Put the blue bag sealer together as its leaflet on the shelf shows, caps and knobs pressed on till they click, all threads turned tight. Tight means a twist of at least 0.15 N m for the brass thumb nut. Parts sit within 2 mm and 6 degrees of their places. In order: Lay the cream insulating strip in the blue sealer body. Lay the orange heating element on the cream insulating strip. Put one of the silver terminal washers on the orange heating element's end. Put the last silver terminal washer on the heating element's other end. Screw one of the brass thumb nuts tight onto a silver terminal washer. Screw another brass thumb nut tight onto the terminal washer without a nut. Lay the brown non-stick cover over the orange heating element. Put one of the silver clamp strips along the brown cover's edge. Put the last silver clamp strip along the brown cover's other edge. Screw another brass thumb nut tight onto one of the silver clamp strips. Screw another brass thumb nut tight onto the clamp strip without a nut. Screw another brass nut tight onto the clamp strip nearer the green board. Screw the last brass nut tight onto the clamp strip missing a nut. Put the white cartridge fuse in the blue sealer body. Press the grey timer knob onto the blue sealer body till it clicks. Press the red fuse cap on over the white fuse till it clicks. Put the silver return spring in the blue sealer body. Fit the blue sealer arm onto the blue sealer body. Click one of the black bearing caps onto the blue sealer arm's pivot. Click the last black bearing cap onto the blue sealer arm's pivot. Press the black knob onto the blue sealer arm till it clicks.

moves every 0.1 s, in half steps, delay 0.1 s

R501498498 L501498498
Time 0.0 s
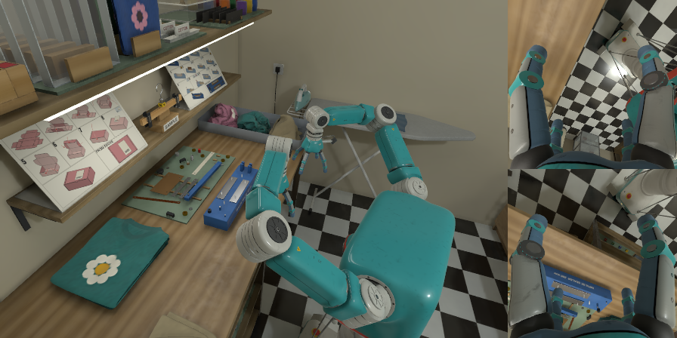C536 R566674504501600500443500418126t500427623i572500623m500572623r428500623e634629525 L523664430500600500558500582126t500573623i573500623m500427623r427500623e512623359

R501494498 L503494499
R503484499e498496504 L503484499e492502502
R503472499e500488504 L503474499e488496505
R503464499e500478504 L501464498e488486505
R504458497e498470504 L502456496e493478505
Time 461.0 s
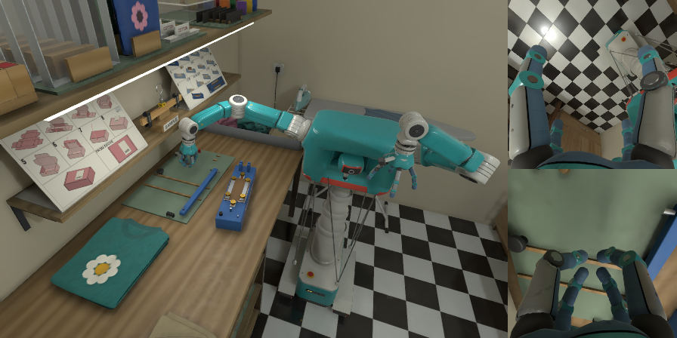C536 R426715557488599504560511420020t500483623i517500623m500516623r484500623e486657604 L624653451500600500405500532126t500573623i573500623m500427623r427500623e689633449

R476498592510500528500e531554563
R480498582511500526500e534546555
R482498570508500523500e530542542
R487498552506500517500e521532528
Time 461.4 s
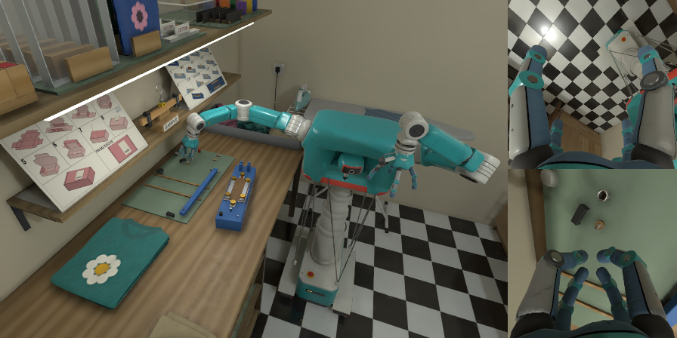C536 R421714577468594511555528422020t500483623i517500623m500516623r484500623e493668619 L624653451500600500405500532126t500573623i573500623m500427623r427500623e689633449

R492498535505500512500
R496498516
R499498506
hold
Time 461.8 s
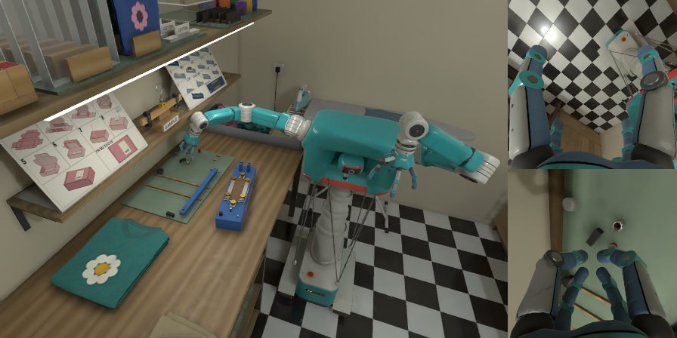C536 R418714585459590514553536423020t500483623i517500623m500516623r484500623e497673623 L624653451500600500405500532126t500573623i573500623m500427623r427500623e689633450

hold
R502500501501500503500
R503504499
R505510498
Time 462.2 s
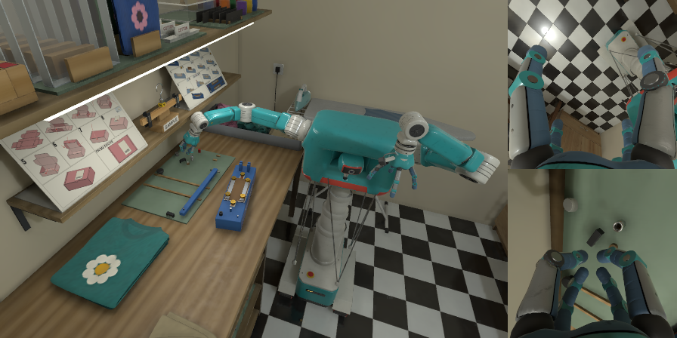C536 R418714585458590514552536423020t500483623i517500623m500516623r484500623e497673623 L624653451500600500405500532126t500573623i573500623m500427623r427500623e689633450

R506514497499502497500
R507516499497502494500
R507518499496500491500
R507532499495500488500
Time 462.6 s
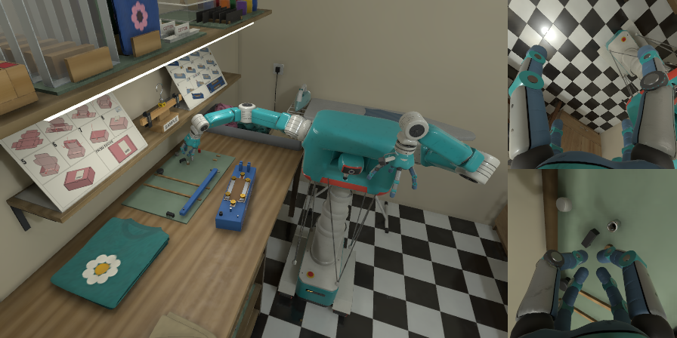C536 R420718585460591514552535422020t500483623i517500623m500516623r484500623e497674623 L624653451500600500405500532126t500573623i573500623m500427623r427500623e689633450

R504544500494502483500
R502542501493500480500
R500528500495500481500
R500516500495500484500
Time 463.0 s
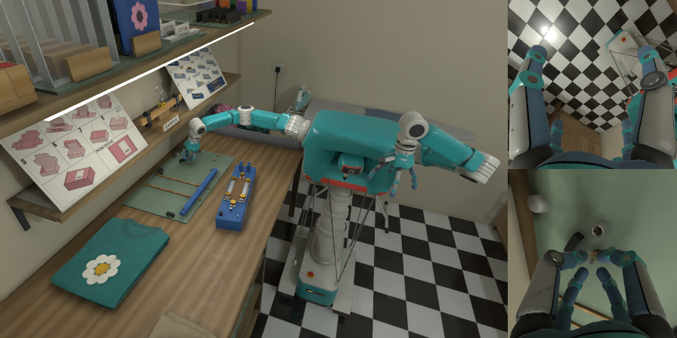C536 R421726584471595510556525421020t500483623i517500623m500516623r484500623e496677621 L624653451500600500405500532126t500573623i573500623m500427623r427500623e689633450

R500506500497500489500
hold
R501498503
hold
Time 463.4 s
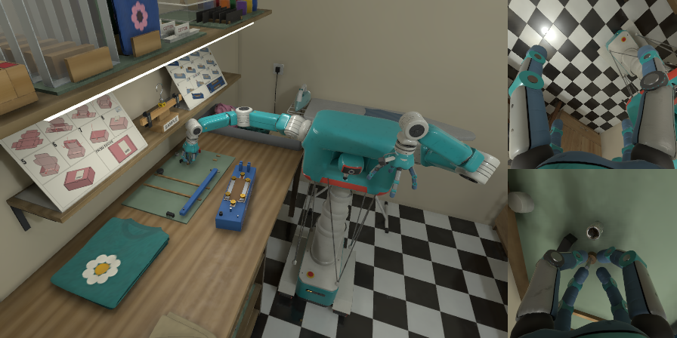C536 R421729584479598508558518420020t500483623i517500623m500516623r484500623e494677618 L624653451500600500405500532126t500573623i573500623m500427623r427500623e689633450

hold
hold
R497500501497500496500
R496500500495500493500
R494500499496500491500
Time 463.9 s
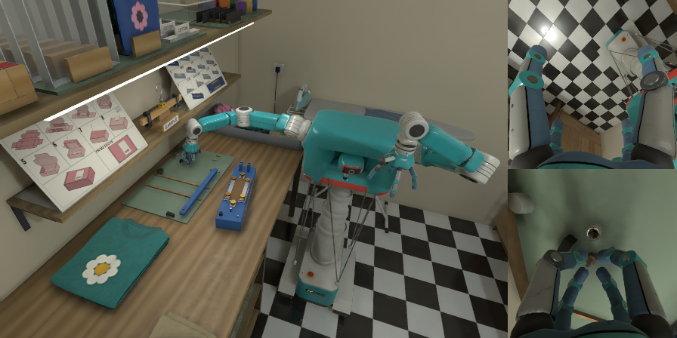C536 R421729585480598507558517420020t500483623i517500623m500516623r484500623e494677618 L624653451500600500405500532126t500573623i573500623m500427623r427500623e689633450

R494502499497500489500
R496502500497500489500
R497500501498500492500
hold
